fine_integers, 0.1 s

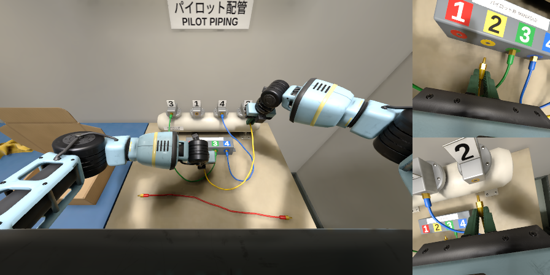R 634 -210 181, 38 10 -92, 2 -100 -10, 12. L 497 13 46, 40 -7 -91, 1 -100 8, 12. Base. Head 0 47. Camera 132 0 611, 68 0 -73, 0 -100 0
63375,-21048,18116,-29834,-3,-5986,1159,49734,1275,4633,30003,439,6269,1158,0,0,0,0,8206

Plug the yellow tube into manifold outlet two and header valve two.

63784,-21143,18173,-29829,30,-6034,0,50087,1287,4615,30018,369,6197,0,-20,-5,-2,-6,8208
